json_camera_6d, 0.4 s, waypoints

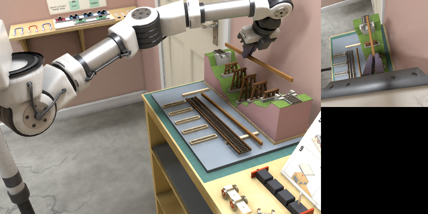R 283 -175 1034, -13 45 88, 93 -24 26, 5. Camera 589, -7 -85 -52
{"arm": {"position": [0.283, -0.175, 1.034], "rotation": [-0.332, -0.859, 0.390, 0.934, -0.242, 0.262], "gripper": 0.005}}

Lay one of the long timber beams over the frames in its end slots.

{"arm": {"position": [0.284, -0.157, 1.045], "rotation": [-0.333, -0.858, 0.391, 0.934, -0.243, 0.262], "gripper": 0.000}}
